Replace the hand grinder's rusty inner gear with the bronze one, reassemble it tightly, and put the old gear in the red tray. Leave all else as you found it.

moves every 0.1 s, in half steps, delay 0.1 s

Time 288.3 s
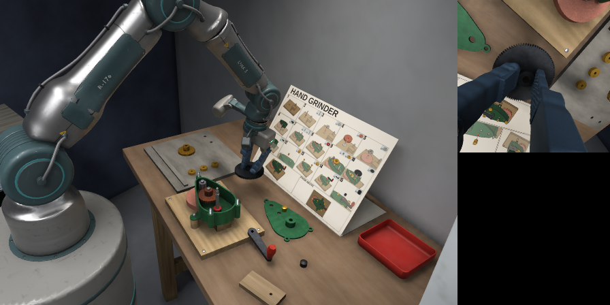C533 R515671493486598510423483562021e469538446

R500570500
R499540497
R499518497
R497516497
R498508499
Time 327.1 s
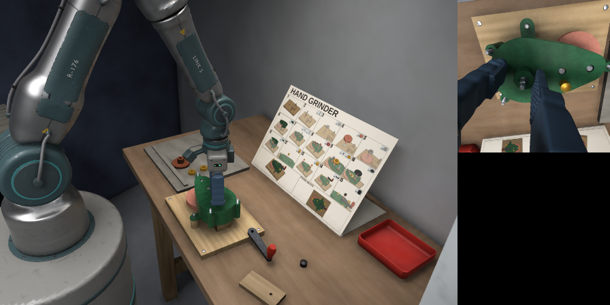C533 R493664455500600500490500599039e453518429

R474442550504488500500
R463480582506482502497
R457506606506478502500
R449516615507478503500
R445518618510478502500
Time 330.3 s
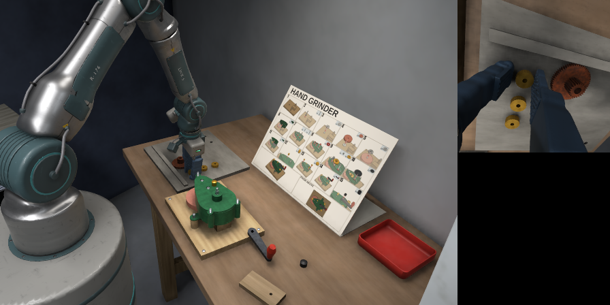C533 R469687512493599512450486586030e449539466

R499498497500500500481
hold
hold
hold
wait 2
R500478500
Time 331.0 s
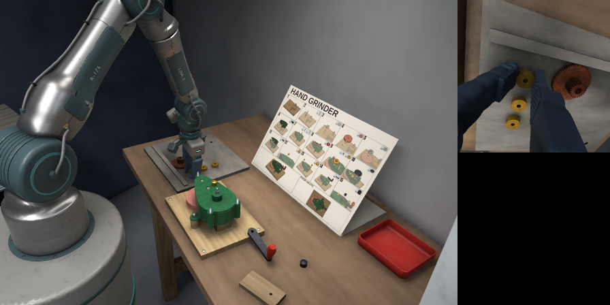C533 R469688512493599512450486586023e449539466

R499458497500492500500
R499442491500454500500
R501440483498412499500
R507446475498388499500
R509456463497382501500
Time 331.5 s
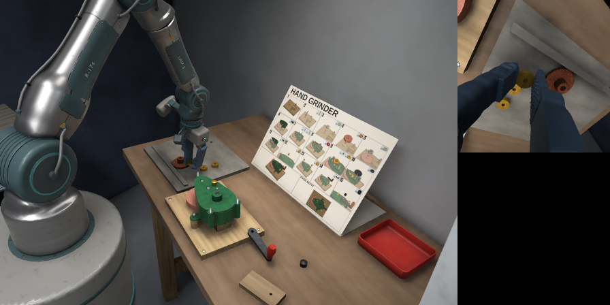C533 R469677510490599509421487559023e447533462

R513462455497382501500
R513462454497382501500
R513462454498382499500
R513462454496382498500
R515462454496382498500
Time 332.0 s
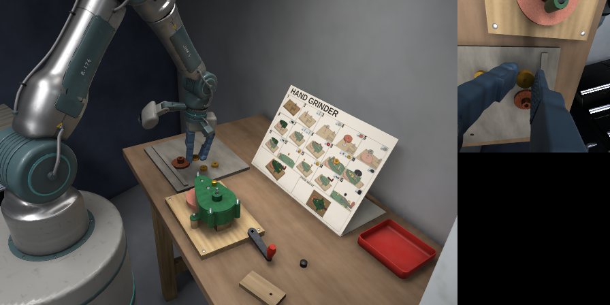C533 R473668499487599496408486462023e447528455

R515460454496382498500
R516462452498382499500
R516464452499382497500
R519468451499382497500
R517472451499382497500
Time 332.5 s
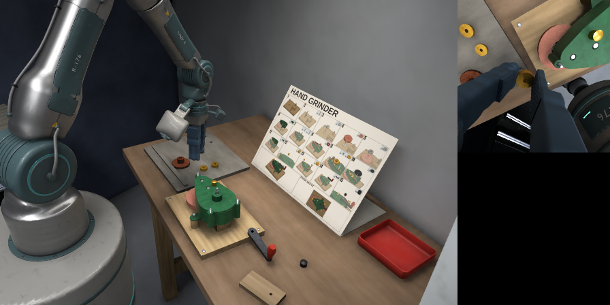C533 R477659488498599487486487402023e442522449

R518474449499382497500
R517474451499386497500
R515478459499406497500
R511484470499430497500
R505492483498462499500
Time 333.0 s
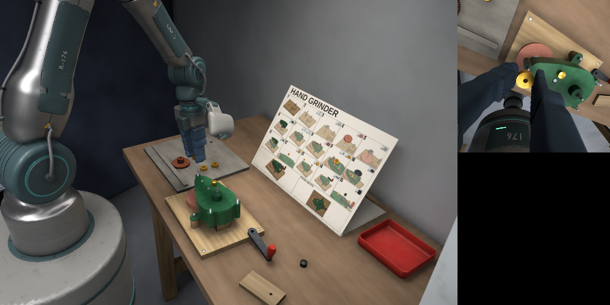C533 R481653477510599491570487430023e437515438

hold
hold
hold
hold
hold
R499530497
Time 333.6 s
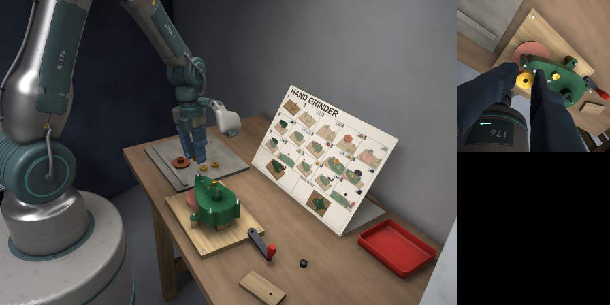C533 R481653476511599491577486438023e437514436

R500560496
R500560496
R500530500
R498510499
R496508498
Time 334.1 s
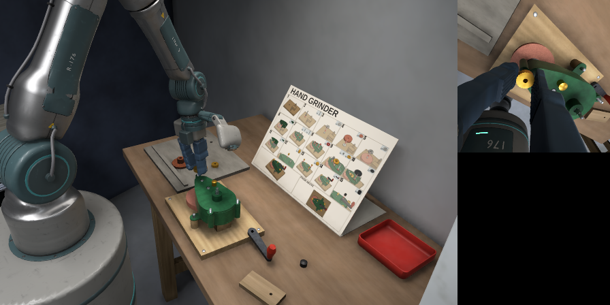C533 R482663475511599491577486438023e442518442

R498506499
hold
R499500497
hold
hold
R498502499
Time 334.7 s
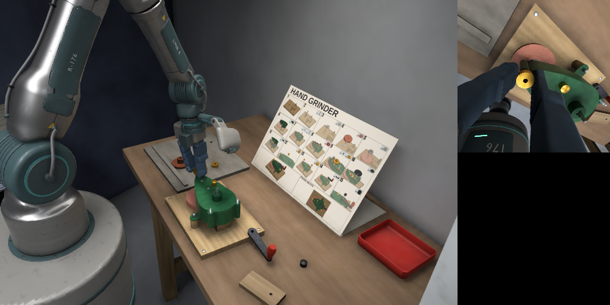C533 R482664475511599491577486438023e442519443

R497504497501508498500
R494504493501548498500
R491500492500592500500
R487498490501620503500
R485498494501626503500
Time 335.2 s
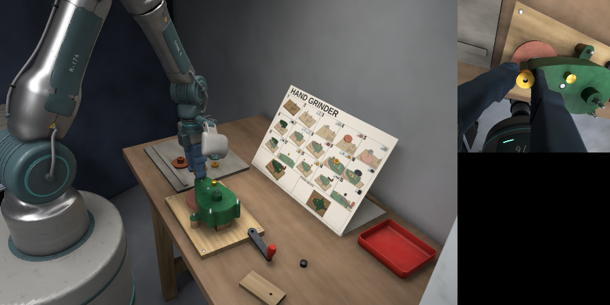C533 R481665475507599488545486412023e443520444

R485498496502626501500
R486498498502626501500
R484498502502626501500
R487498505501626503500
R489498506502626501500
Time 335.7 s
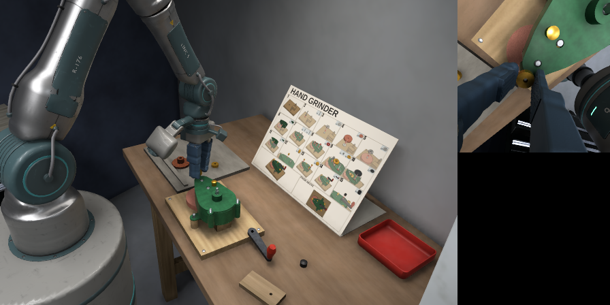C533 R477665475493599488442486420023e446521444

R490498509502626501500
R493498510502626501500
R497498512504626502500
R500498511504626502500
R502498510502626501500
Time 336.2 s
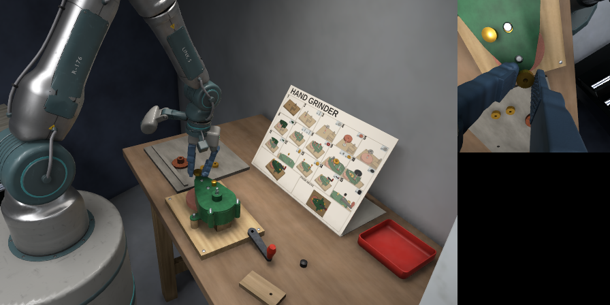C533 R476665478487599502402487516023e448521441

R505498509502626501500
R508498508502626501500
R511496505502626501500
R512496503503624499500
R512496498503616499500
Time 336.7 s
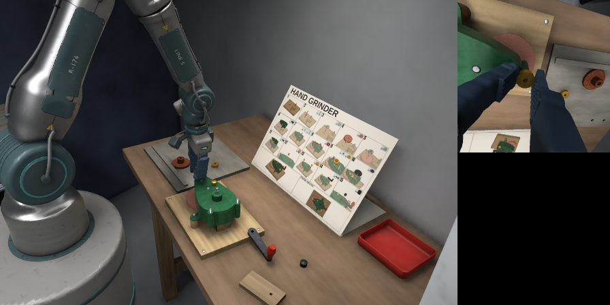C533 R478665480496599513470487594023e447519439

R511496496503606499500
R509496495503600499500
R508496492503594499500
R508496492503592499500
R507496490503590499500
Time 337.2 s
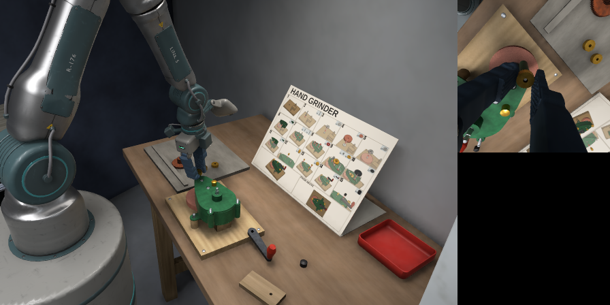C533 R481665480508599511555486582023e444518439

R505496489502590501500
R503496488500590500500
R501498487500594500500
R501498487500600500500
R498498488500582500510
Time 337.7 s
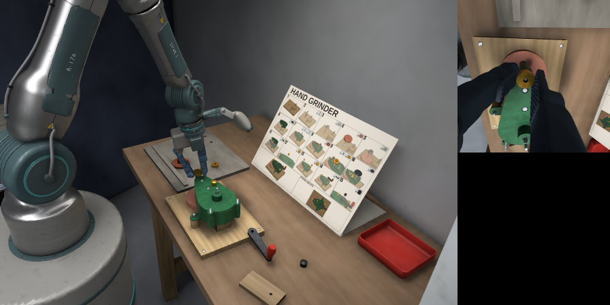C533 R482665478514599503598486517023e443518441

R499498493500544500508
hold
hold
hold
hold
hold
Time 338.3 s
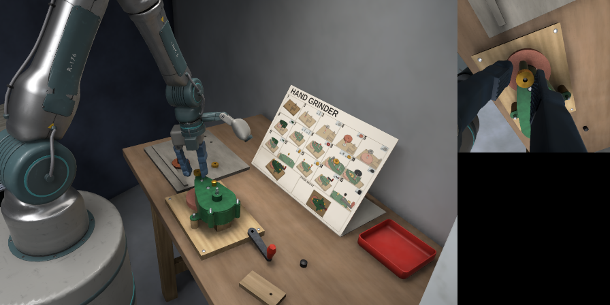C533 R482665477514599499598486489031e442518442

hold
R499498502500458500500
R501500507498418499500
R500500511498400499500
R497500512500404500500
R495498511502408501500
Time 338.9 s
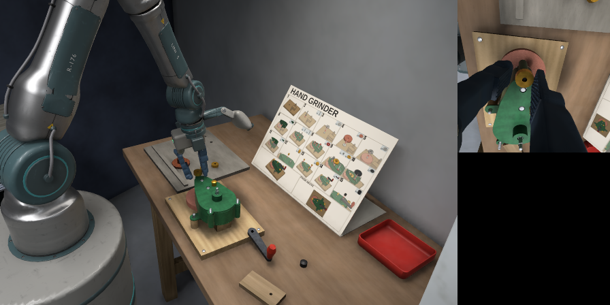C533 R483666479513599505591486539031e443518441

R492496508501410498500
R489496506501410498500
R487498505500408500500
R487498505500406500500
R485498504500402500500
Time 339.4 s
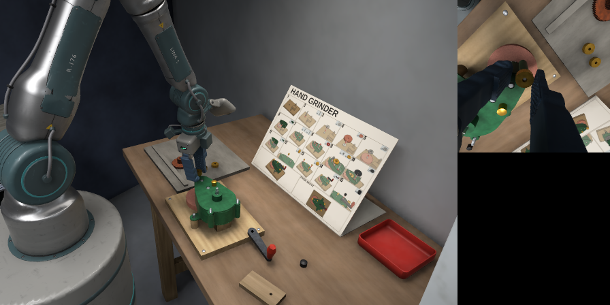C533 R480666481506599513536486592031e444518440

R483498499500394500500
R483498495499382502500
R483498493499376502500
R484498491500374500500
R486498487500374500500
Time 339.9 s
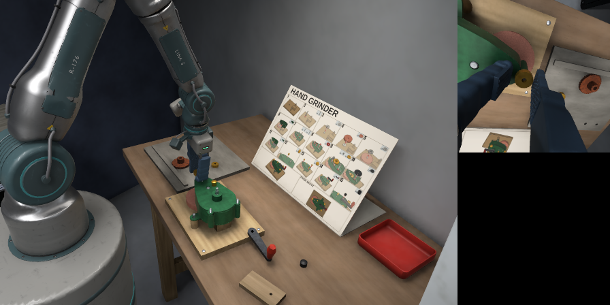C533 R477666481493599512443486581031e447519440

R488498482498372499500
R493498482498374499500
R495498481498374499500
R499498482497374501500
R503498482498374499500
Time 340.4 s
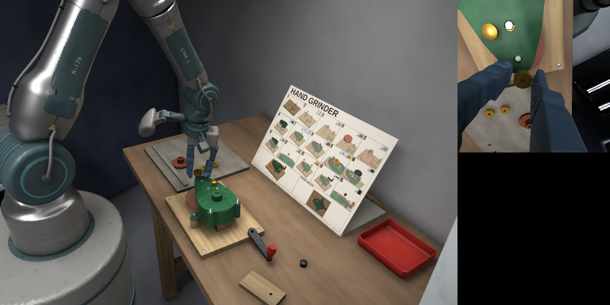C533 R475666477487599499402487485031e448520441

R509498484498374499500
R511498485498374499500
R514498488496376498500
R514498493497376497500
R515498496499374497500
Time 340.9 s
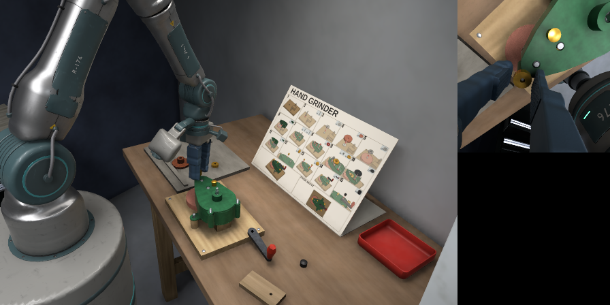C533 R478666473495599487468486406031e447521444

R515498500499374497500
R514498504499376497500
R511496511499376497500
R506496511499400497479
R502498505501446498500
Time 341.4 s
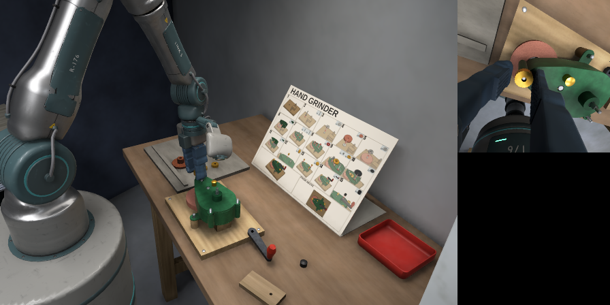C533 R481666475510599490569486429031e444520444

hold
hold
R501498498
hold
R501498498500502500500
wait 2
R496498494500550500500
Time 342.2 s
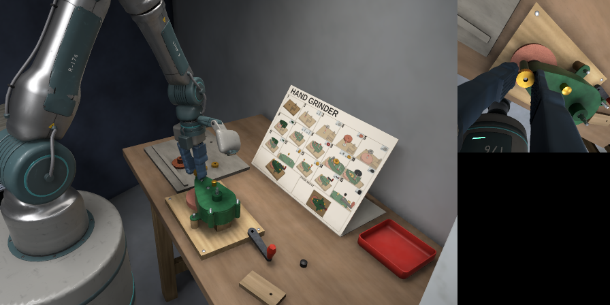C533 R481666475511599492578486439023e443519444

R491498492500600500500
R489498491502626501500
R486498492502628501500
R486498496502628501500
R486498498501630503500
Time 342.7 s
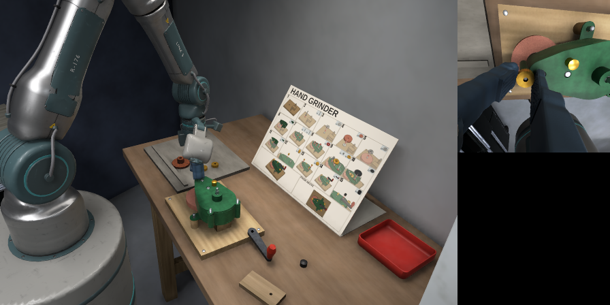C533 R479666474503599487515486402023e445521445

R487498501501630503500
R488498503501628503500
R489498506502628501500
R491498507502628501500
R494498508502630501500
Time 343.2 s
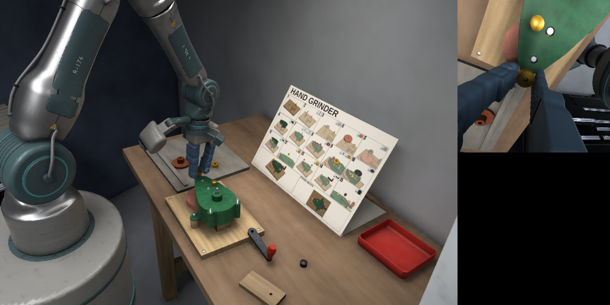C533 R476666476490599492420487442023e447521443

R496498509501630503500
R499498508501630503500
R501498509502628501500
R503498508502628501500
R507498505504628502500
